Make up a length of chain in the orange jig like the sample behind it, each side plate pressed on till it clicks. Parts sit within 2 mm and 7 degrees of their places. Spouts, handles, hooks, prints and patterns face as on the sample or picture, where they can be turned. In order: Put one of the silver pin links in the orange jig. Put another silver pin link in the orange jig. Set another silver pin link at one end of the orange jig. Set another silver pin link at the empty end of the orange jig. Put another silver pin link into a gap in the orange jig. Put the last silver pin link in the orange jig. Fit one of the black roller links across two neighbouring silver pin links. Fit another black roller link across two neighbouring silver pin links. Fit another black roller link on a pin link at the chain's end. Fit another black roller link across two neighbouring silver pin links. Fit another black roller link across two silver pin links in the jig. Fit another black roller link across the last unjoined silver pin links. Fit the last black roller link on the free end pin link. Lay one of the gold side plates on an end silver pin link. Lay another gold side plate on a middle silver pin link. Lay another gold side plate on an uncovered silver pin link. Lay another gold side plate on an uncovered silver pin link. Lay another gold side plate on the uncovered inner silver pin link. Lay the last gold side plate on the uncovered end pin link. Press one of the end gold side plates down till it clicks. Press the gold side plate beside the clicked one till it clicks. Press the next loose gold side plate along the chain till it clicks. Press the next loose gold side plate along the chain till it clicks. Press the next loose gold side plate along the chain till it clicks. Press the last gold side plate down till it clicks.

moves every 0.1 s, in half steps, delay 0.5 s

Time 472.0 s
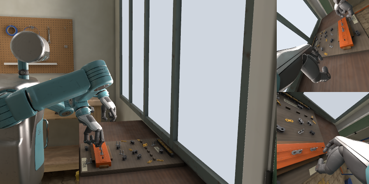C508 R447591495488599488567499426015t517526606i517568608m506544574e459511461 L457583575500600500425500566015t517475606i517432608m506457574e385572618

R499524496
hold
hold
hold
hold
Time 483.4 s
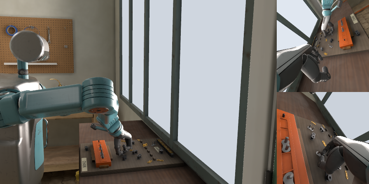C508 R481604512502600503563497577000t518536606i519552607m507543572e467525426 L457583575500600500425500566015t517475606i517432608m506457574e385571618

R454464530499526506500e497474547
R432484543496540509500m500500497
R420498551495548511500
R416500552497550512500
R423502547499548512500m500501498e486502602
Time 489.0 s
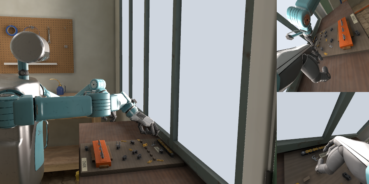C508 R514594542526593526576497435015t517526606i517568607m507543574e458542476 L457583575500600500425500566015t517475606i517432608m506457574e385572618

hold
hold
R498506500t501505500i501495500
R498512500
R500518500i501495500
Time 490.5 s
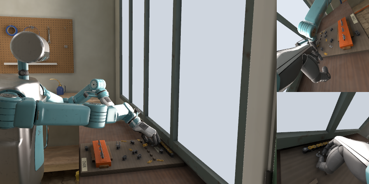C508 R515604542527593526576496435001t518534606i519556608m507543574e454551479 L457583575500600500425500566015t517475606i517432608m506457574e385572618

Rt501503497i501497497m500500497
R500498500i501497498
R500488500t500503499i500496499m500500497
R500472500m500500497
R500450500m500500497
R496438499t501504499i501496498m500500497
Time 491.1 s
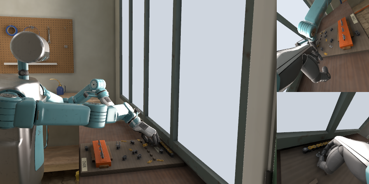C508 R515604542527593526576496435000t518536606i519553607m507543574e454551479 L457583575500600500425500566015t517475606i517432608m506457574e385572618

R479440493500492502500i501497498m500500497
R458454488501480502500t500502500i500498499m500500497e539472440
R437474479503468503500m500501498
R418492472503460505500t500503499m500501500
R403500468502456507500i501497498
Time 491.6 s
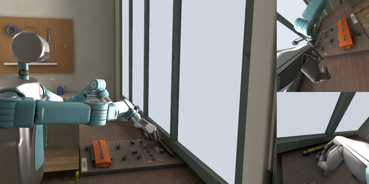C508 R515596542527593526576496435000t517536606i519552608m507543569e456547478 L457583575500600500425500566015t517475606i517432608m506457574e385572618

R395502465504452507500t501504498e523504413
R395502466504450507500i501496497m500500499e518500418
R395502466502450507500m500500498e511502429
R394504468500452508500m500500497e507504438
R396502469502452509500m500501498e503504443
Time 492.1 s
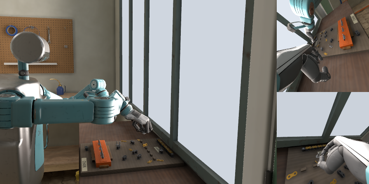C508 R497588537516592535591500459000t517536606i519552608m507544566e466544457 L457583575500600500425500566015t517475606i517432608m506457574e385572618

R402504470502452509500e500506449
R413506475500454508500e501506455
R434518482501466506500e499510471
R456532487501482504500e497522485
R477540494500492502500i501497499e498524493
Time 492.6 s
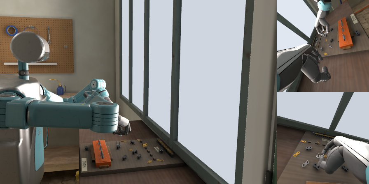C508 R471588529497592540600505498000t518537606i519552607m507544564e469544439 L457583575500600500425500566015t517475606i517432608m506457574e385572618

R492538498t500502499i500498499e497524497
R498528500500500502500t501502500m500499502
R500516500m500499503
Rm499499503
hold
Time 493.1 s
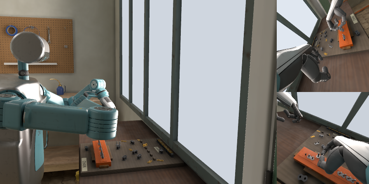C508 R453594524481591537596509527000t518537606i520552607m507545563e469548432 L457583575500600500425500566015t517475606i517432608m506457574e385572618

hold
R500498500504508499500t500502499m500500502
R500498498509516498500
R500498498511520498500
R500498498511520498500
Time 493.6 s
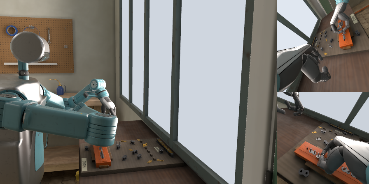C508 R452598524480591537596510527000t518536606i519552608m506544566e468551432 L457583575500600500425500566015t517475606i517432608m506457574e385572618

R500500500508514500500
R500502500
R500504500500500500500
hold
R500500500
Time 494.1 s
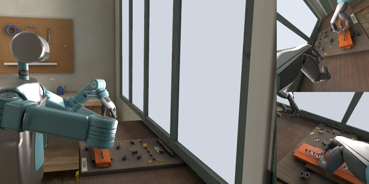C508 R453597523487588546599507515000t518536606i519552608m506544568e467554433 L457583575500600500425500566015t517475606i517432608m506457574e385572618

hold
hold
hold
R500502500498502500500
R500504500
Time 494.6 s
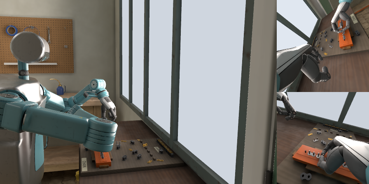C508 R453597524488587547599507513000t518536606i519552608m506544568e467556433 L457583575500600500425500566015t517475606i517432608m506457574e385572618

R501506502500500500500
R505506503
R505506503
hold
R500504500
Rt501503499
Ri501497498m500500499
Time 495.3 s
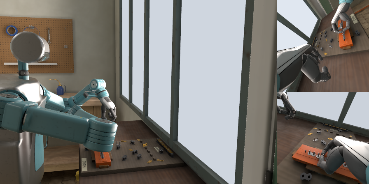C508 R453599524488588547599507513000t518536606i519552608m506544568e467556433 L457583575500600500425500566015t517475606i517432608m506457574e385572618

Rt501504498i501496498m500500498
R500500500t500504498
Rt500503499i500497499m500501498
Rt500502499i500498499m500501500
Rm500500501
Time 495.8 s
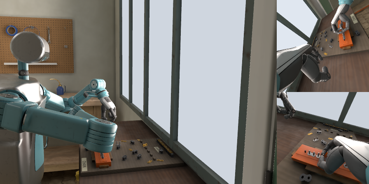C508 R453599524488588547599507513000t518536606i519552607m506544567e467556433 L457583575500600500425500566015t517475606i517432608m506457574e385572618

Ri500499499
Rt500501500i500499500m500499500
Rt500499500i500501500m500500499
Ri500501500
Rt500498500i500502500
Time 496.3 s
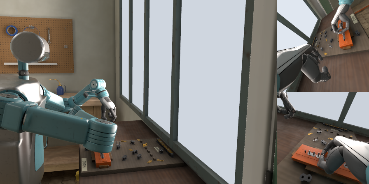C508 R453599524488588547599507513000t518536606i519551608m506545566e467556433 L457583575500600500425500566015t517475606i517432608m506457574e385572618

Rt500497500i500503500
Rt500494500i499507500m500500501
Rt499490501i498513500m500500505
Ri498512500m500500506
Rt500497500m500500503
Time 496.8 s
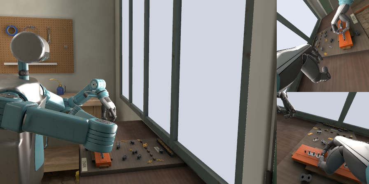C508 R453599524488588547599507513000t518534606i519553608m506544565e467556433 L457583575500600500425500566015t517475606i517432608m506457574e385572618

Rm500500506
Rm500500504
Rm500500503
hold
R500498500
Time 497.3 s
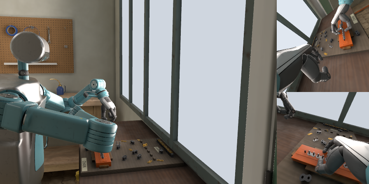C508 R453599524488588547599507513016t517524607i517567608m506544570e467556433 L457583575500600500425500566015t517475606i517432608m506457574e385572618

R500488500
R503474503e505478505
R512464511495492497500e508462510
R522460520487484495500e507454514
R536470531478472490500e507450522
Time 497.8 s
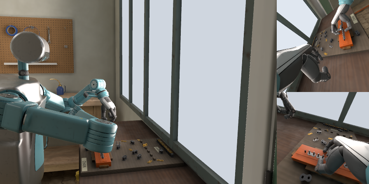C508 R453599524488588547599507513016t518525607i517568608m506544574e467556433 L457583575500600500425500566015t517475606i517432608m506457574e385572618

R544486539473460485500e505450532
R551496545470456480500
R553496546470456478500
R547500544473454475500
R542506539475456475500
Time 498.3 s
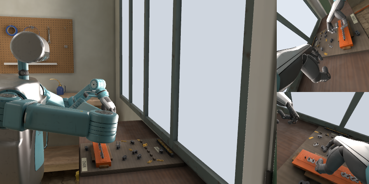C508 R458591528487592537597505524016t518525607i517568608m506544574e469547437 L457583575500600500425500566015t517475606i517432608m506457574e385572618

R534520531482468481500
R525528523489480487500
R514534512
R505528503e499510506
R500518500
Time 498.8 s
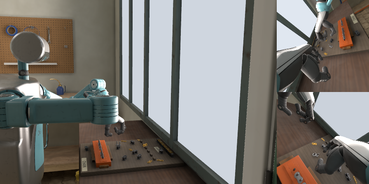C508 R472592539499600505578498562016t518525607i517568608m506544574e468538448 L457583575500600500425500566015t517475606i517432608m506457574e385572618

R500506500
hold
hold
R500506500t500503500i500497500
R500512500t500505500i501495500
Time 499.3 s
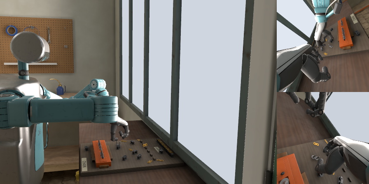C508 R475598541502600502574497567016t518525607i517568608m506544574e468540451 L457583575500600500425500566015t517475606i517432608m506457574e385572618

R500518500i501495500
R500522500t500503500i501495500
R500522500t500502500i500495500
R500516502t500502500i500495500
R498508501t500502500i500495500
Rt500503500i501495500
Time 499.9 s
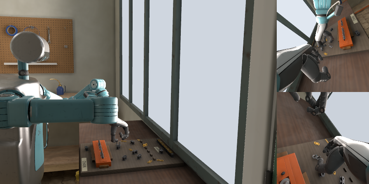C508 R475600541502600502574497567011t518529607i518565608m506544574e468541451 L457583575500600500425500566015t517475606i517432608m506457574e385572618

Rt500504500i501495500
Rt500504500i501495500
Rt500503500i500496500
Rt500499499i500499499
Rt500500498i500498498m500500499
